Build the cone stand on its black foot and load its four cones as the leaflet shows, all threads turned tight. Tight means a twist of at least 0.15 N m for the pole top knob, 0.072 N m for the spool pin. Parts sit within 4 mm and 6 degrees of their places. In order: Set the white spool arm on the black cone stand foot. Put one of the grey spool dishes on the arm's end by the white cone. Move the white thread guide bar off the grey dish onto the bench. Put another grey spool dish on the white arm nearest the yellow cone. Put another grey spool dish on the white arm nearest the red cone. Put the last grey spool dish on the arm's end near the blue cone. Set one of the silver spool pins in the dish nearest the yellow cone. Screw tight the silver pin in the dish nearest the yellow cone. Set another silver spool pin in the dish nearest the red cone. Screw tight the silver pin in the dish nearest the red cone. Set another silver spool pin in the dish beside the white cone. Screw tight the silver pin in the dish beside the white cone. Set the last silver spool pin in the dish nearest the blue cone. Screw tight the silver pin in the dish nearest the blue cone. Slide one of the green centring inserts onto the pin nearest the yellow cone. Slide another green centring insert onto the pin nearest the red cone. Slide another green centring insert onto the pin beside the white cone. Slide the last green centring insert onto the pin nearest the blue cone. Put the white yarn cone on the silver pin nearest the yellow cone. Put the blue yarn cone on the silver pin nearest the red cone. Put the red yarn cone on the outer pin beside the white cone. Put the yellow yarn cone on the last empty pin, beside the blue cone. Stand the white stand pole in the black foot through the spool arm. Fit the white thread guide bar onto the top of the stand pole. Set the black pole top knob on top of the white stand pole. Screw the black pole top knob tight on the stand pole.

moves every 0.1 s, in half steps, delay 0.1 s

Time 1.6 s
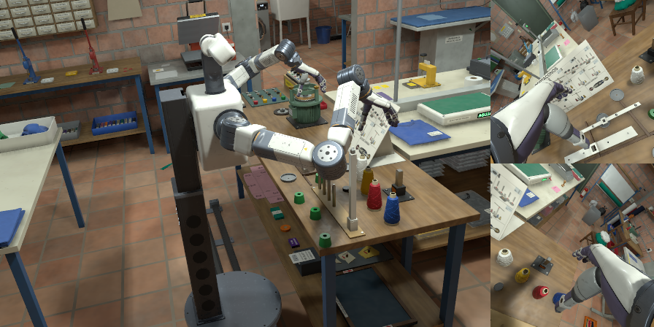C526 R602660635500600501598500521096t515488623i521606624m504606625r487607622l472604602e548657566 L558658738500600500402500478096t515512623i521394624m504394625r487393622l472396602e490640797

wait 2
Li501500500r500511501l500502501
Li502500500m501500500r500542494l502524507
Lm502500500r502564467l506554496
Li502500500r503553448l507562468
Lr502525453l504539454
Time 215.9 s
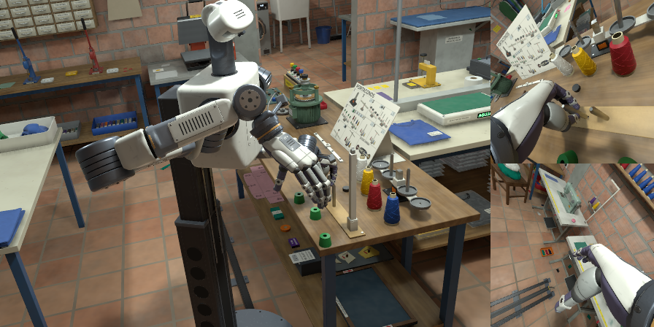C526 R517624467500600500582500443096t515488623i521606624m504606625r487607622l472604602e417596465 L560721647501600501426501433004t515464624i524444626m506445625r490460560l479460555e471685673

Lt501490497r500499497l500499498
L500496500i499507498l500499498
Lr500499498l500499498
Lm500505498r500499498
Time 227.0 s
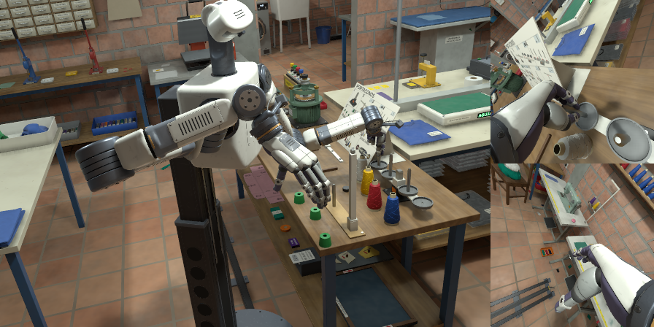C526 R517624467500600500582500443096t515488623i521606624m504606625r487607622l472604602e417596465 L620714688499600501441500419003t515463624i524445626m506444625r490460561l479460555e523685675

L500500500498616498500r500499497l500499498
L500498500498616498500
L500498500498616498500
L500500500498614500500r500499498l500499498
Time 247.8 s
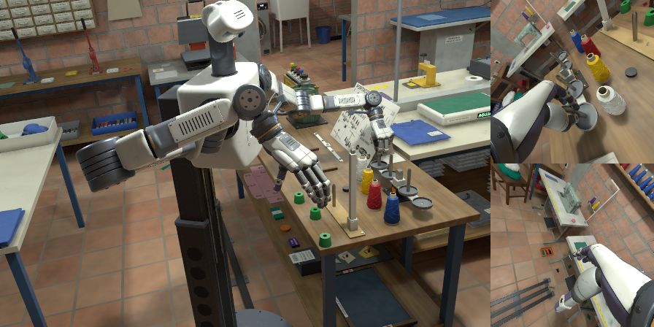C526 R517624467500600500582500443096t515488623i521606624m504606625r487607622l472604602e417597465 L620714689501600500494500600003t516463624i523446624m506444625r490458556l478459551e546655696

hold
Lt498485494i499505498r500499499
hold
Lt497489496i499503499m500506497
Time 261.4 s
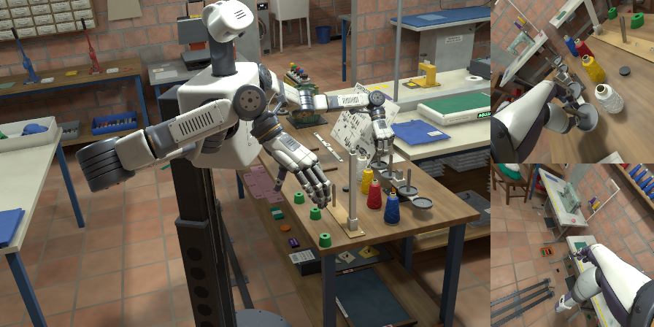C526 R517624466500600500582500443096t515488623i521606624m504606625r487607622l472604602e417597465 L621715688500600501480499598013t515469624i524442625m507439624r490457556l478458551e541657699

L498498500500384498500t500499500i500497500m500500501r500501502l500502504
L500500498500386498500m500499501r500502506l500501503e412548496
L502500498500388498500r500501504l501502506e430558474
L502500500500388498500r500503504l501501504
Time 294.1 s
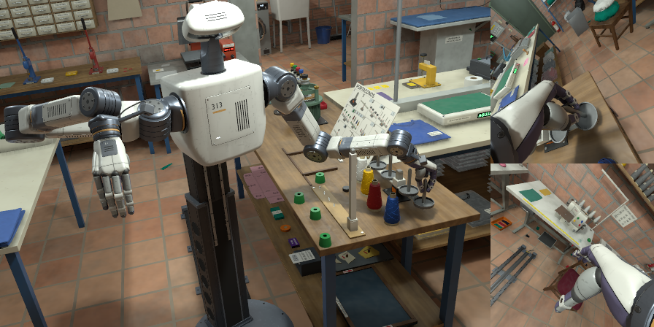C526 R419624478500600500526500403096t515488623i521606624m504606625r487607622l472604602e341596541 L639714608500600500402500479003t516462624i524444626m506443625r490460564l479461557e552682655

L498500502500606500500i498509497m500509496r500500497l501499498
L498500502498610500500t501484494l501500498
L500500500498610500500r500500497l500500498
L502500500498610500500r500500497l500500498
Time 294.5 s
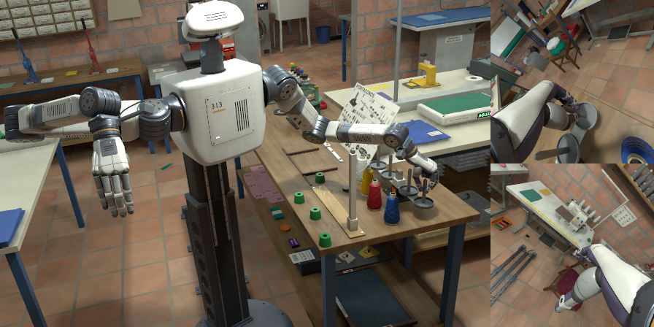C526 R419624478500600500526500403096t515488623i521606624m504606625r487607622l472604602e341596541 L638714608500600500413499549003t516462624i524445626m506443625r491460561l479460555e555669674

L502498500500606500500e556424536
L502498500498602500500r499499497l500499498
L502498498498604500500
L502498498498608500500
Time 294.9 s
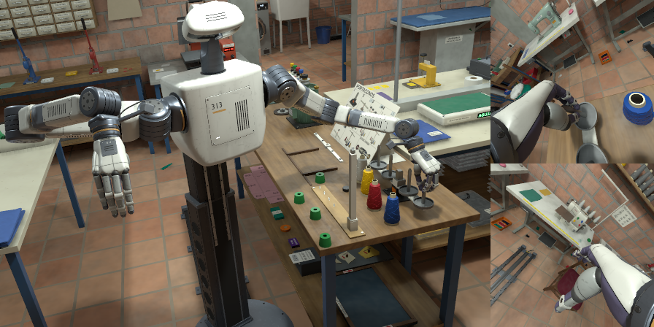C526 R419624478500600500526500403096t515488623i521606624m504606625r487607622l472604602e341597541 L638714608500600501465499594003t516463624i524445625m506443625r490459557l479460552e566657677

L502498498500610500500t500483494r500499499l500499499
L502498498500610500500
L502498498500610500500
L502498498500610502500i498507497r500499499
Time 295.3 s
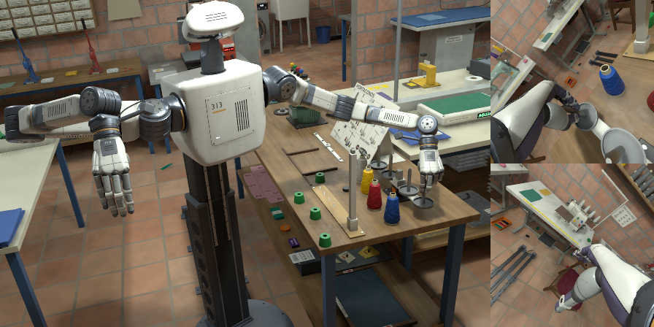C526 R419624478500600500526500403096t515488623i521606624m504606625r487607622l472604602e341597541 L639714608501600500537499593003t516463624i524446625m506444625r490458557l478459551e580652665

L500498498500610502500
L500498498500606502500
L500498498500578500500
L500498498502538500500
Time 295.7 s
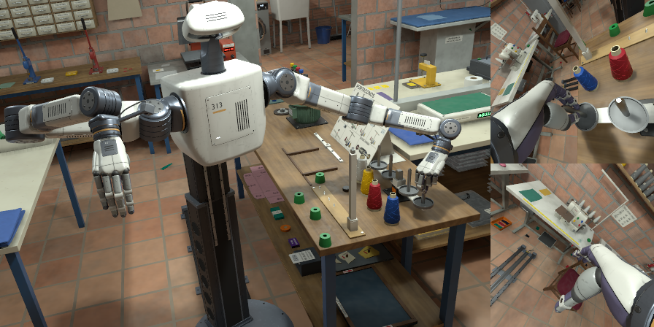C526 R419624478500600500526500403096t515488623i521606624m504606625r487607622l472604602e341597541 L639714608500600499586500550003t516463624i524445625m506443625r490458556l478459551e590650646

L500498498
hold
hold
hold
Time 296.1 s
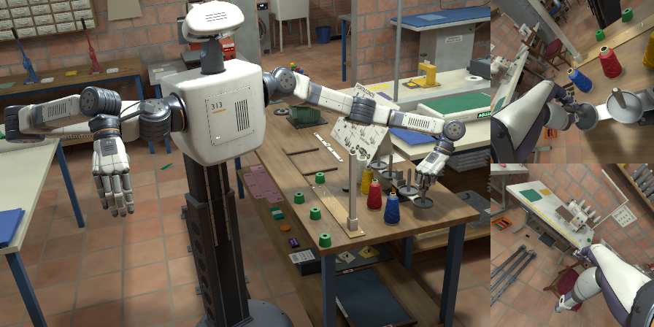C526 R419624479500600500526500403096t515488623i521606624m504606625r487607622l472604602e341597541 L639714608500600500589500546003t516463624i524445625m506443625r490458556l478459551e590650645

L500500498500496500500t500491497i499504498m500504498
L500500498500492500500t499500500i500501500m500501500
L500498500500484500500t500502500i500498500m500498500
L500498500500472500500t500504500i500496500m500496500
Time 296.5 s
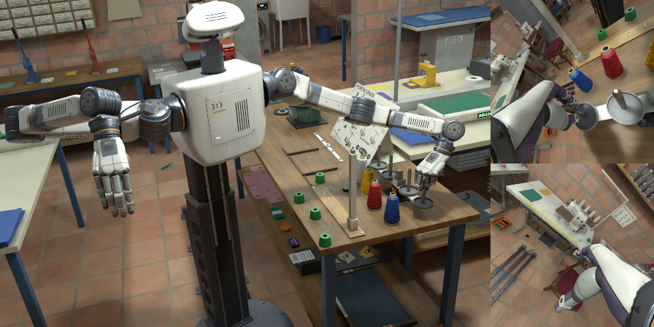C526 R419624478500600500526500403096t515488623i521606624m504606625r487607622l472604602e341597541 L639714608500600500587500549005t516464625i524444626m507443626r490458556l478459551e590650646

L500500500500440500500t500505500i500492500m500494500r500501502l500501502
L500502500500410500500i500493500m500495500r500503503l500501504
L498500502500392500500t499502500i500496500m500498500r500501506l500501503
L498498502500388500500i499500500r500501504l501501505
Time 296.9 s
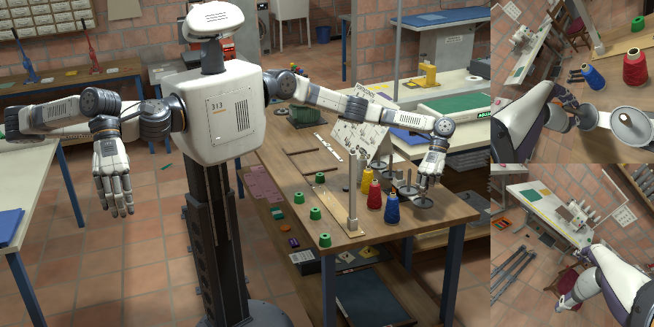C526 R419624478500600500526500403096t515488623i521606624m504606625r487607622l472604602e341597541 L639714608500600501558499582017t516469625i524437626m506437625r490460559l478460554e586651655

L498498500498388500500r500500503
L500500500498388500500i500501500r500500502l501501504
L500500500498390500500r500500502l500500502e428522562
L500500500500396498500r500500502e427540536
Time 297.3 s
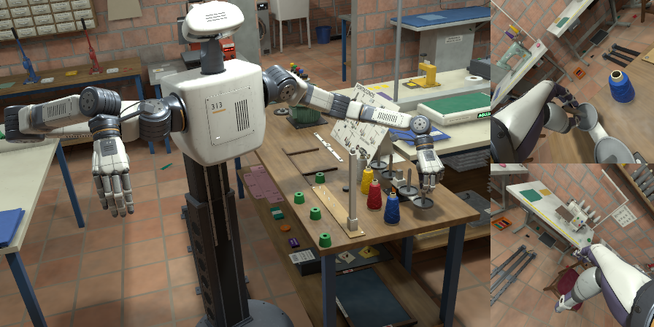C526 R419624478500600500526500403096t515488623i521606624m504606625r487607622l472604602e341597541 L639714608499600500478499597016t515469625i524438626m506437625r490460563l479461559e570654676

L500500500500398498500r500500502l500500501e434550516
L500500500500402498500r500500502
L500502498500398500500e452562481
L500502498500394500500
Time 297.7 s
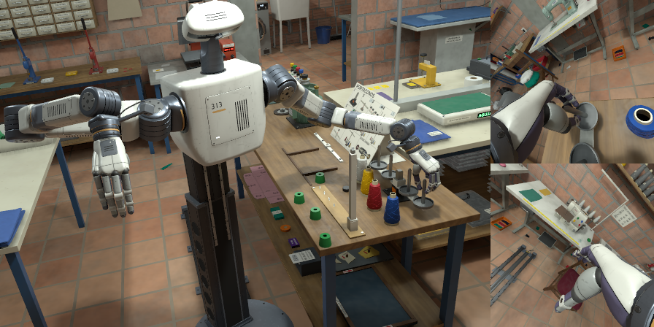C526 R419624478500600500526500403096t515488623i521606624m504606625r487607622l472604602e341597541 L639714608500600500422500563016t515469625i524438626m506437625r490460566l479461560e558664678

L502502498500388500500
L502500500500388500500
L500500498500388500500
L500502500502386502500
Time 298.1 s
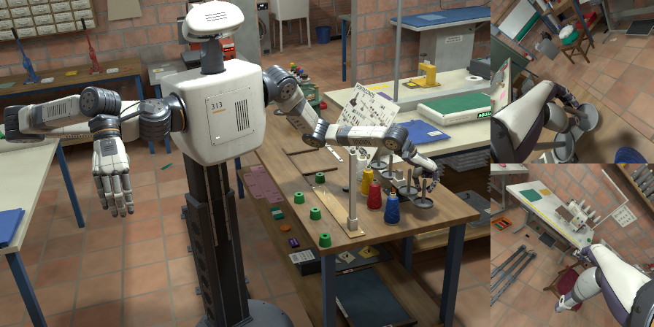C526 R419624478500600500526500403096t515488623i521606624m504606625r487607622l472604602e341597541 L639714608500600499400500493016t515469625i524438626m506437625r490460566l479461560e552679662

L500502498502410502500
L500502498502450502500
hold
hold
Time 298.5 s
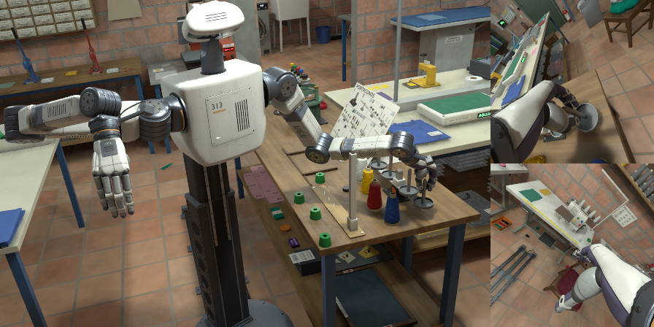C526 R419624478500600500526500403096t515488623i521606624m504606625r487607622l472604602e341597541 L639714608501600499411500454016t515469625i524438626m506437625r490460566l479461560e553684649

L498500500
hold
hold
hold
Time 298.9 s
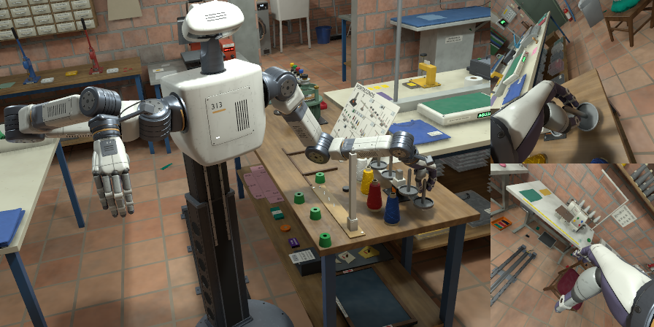C526 R419624478500600500526500403096t515488623i521606624m504606625r487607622l472604602e341597541 L639714608500600500411500454016t515469625i524438626m506437625r490460566l479461560e553684649

L500500498
hold
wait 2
L500500500500502500500t500494500i500506500m500505500
L500500500500506500500
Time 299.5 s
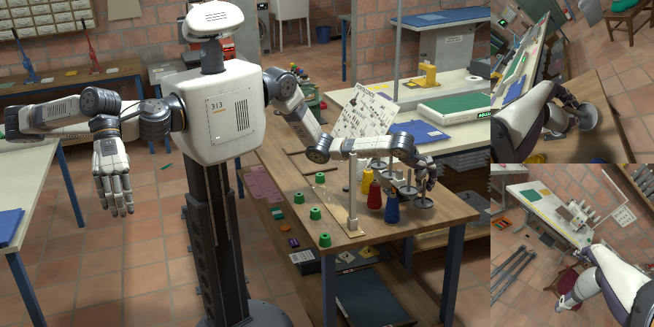C526 R419624478500600500526500403096t515488623i521606624m504606625r487607622l472604602e341597541 L639714608500600500411500454016t515469625i524438626m506437625r490460566l479461560e553684649

L500500500500508500500t500494500i500506500m500505500
L502500502500510500500t500499500i500506500m500505500
L502500500500510500500i500506500m500501500
L500502500500510500500t501492497i499503498m500503498
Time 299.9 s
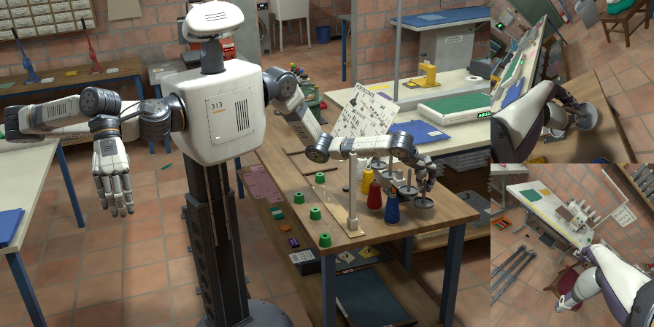C526 R419624478500600500526500403096t515488623i521606624m504606625r487607622l472604602e341597541 L639714608500600500409500459006t515466625i524445626m507443626r490460566l479461560e553684651

L500502500500516500500t501484495i498504497m499505497r500500497l500500497
L500500500500528500500t502479492i498505496m499508496l501500497
L500500500500558500500t502482493i498507497r500500497
L500500500500588500500t501483494i498508497r500500497l501499498e501454591
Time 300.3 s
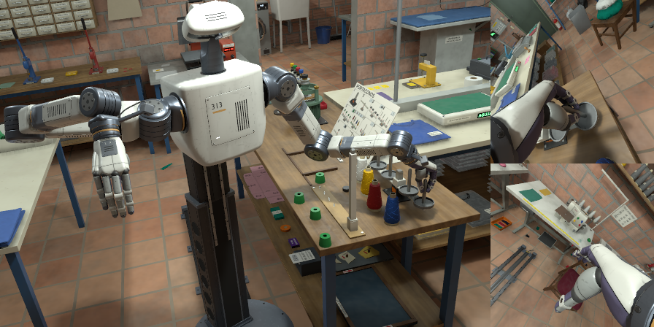C526 R419624478500600500526500403096t515488623i521606624m504606625r487607622l472604602e341597541 L639714608500600500404500473003t516462624i524445625m506443625r490460563l479461557e552682656

L500500502500606500500t501484494r500500497l501500498
L500500500498608500500t500484494l500500498
L500500500498606500500r500500497l500500498
L500498498498606500500
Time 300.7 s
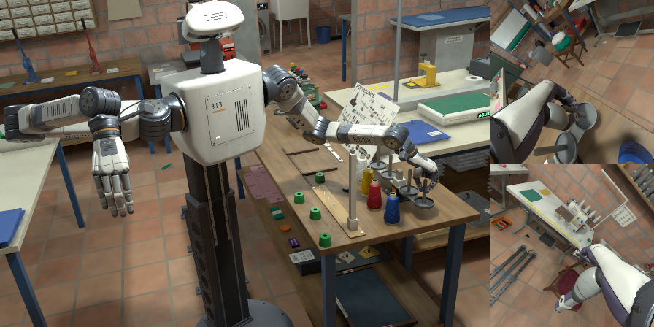C526 R419624479500600500526500403096t515488623i521606624m504606625r487607622l472604602e341597541 L638714608500600501408500540003t516462624i524445625m506443625r490460560l479460555e556668675

L502498498498604500500r500499497l500499498e553422533
L502498498498602500500
L502500498498602500500
L502500498500606500500t499484494r499499499l500499498
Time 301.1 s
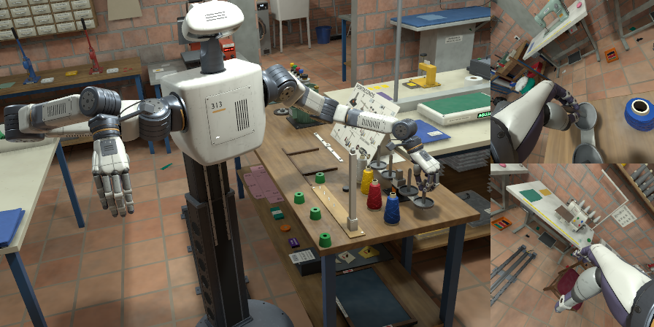C526 R419624479500600500526500403096t515488623i521606624m504606625r487607622l472604602e341596541 L638714608500600501455500590003t516462624i524445625m506443625r491459557l479459553e567655678

L501498496500608500500
L501498496500610500500
L501498496498610502500i499506498r500498499
L501498496500610502500
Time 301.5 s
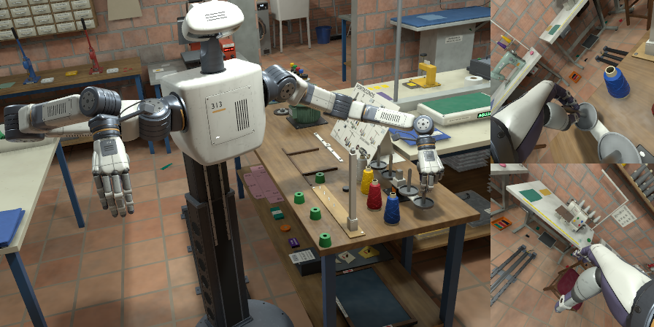C526 R419624479500600500526500403096t515488623i521606624m504606625r487607622l472604602e341596541 L639714608501600500526499597003t516463624i524446625m506444625r490459557l478459551e580652665

L499498496500610502500
L499498496500612502500
L497496496500582502500
L497496496502542502500
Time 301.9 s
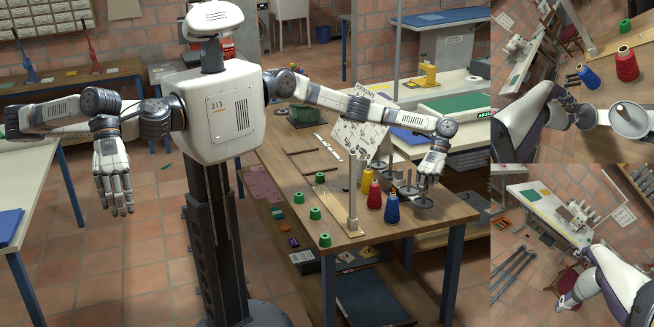C526 R419624478500600500526500403096t515488623i521606624m504606625r487607622l472604602e341596541 L639714608500600499583500555003t516462624i524445625m506444625r490457556l478459551e590649646

L497498496
hold
Lt498484494i498507497
Lt498489496i499504498m500505497
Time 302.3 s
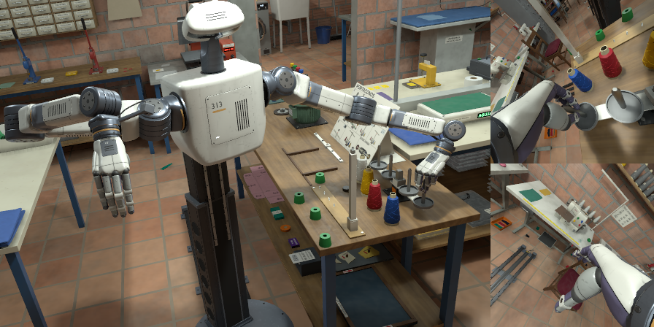C526 R419624479500600500526500403096t515488623i521606624m504606625r487607622l472604602e341596541 L639714608500600500589500546003t516462624i524445625m506443625r490457556l478459551e590649645

L499498496500496500500t500497499i500501499m500501499
L500498498500490500500t500502500i500498500m500498500
L500498498500482500500t500504500i500496500m500497500
L500500498500466500500t500505500i500495500m500495500
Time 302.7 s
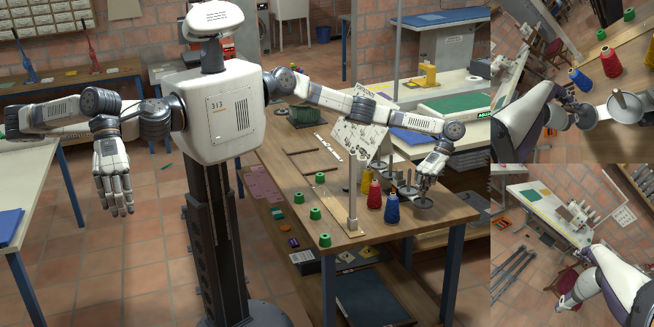C526 R419624478500600500526500403096t515488623i521606624m504606625r487607622l472604602e341596541 L639714608500600500587500550006t516464624i525444625m506442625r490457556l478459551e590649646

L500500498500434500500m500497500
L500502500500406500500t500502500i500497500r500500501l500500501
L498500502500392500500t499501500r500502504l500501503
L498498502500388500500i499499500r500501503l501503504
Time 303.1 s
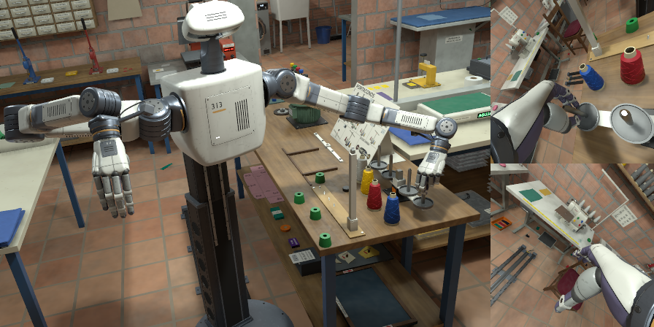C526 R419624478500600500526500403096t515488623i521606624m504606625r487607622l472604602e341596541 L639714608500600501554499584014t516468624i525439625m506438625r490457556l478459551e582651662

L498498500498388500500r500502506l501502505
L500500500498388500500m500499500r500501505l500501503
L500500500500394498500r500500504l500500502e434518561
L500500500500398498500r500500502l500500502e434538537
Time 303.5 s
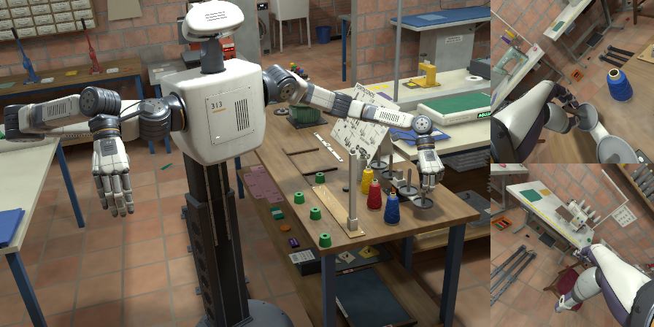C526 R419624478500600500526500403096t515488623i521606624m504606625r487607622l472604602e341596541 L639714608499600500483499599015t515468624i524438625m506438625r490460563l478461556e570653677

L500500500500402498500r500500502
L500500500498404500500e447550502
L500500498500400500500r500500502l501500502
L500502498500394500500
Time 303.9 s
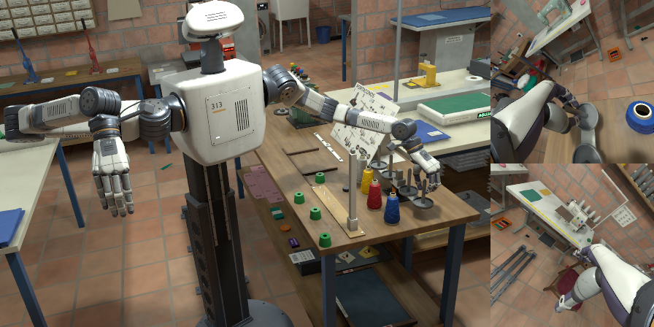C526 R419624478500600500526500403096t515488623i521606624m504606625r487607622l472604602e341597541 L639714608500600500426500568015t515468624i524438625m506437625r490459565l478461558e559662678

L502500498500390500500
L500502500500386500500
L500502500502386500500
L500502500502388502500
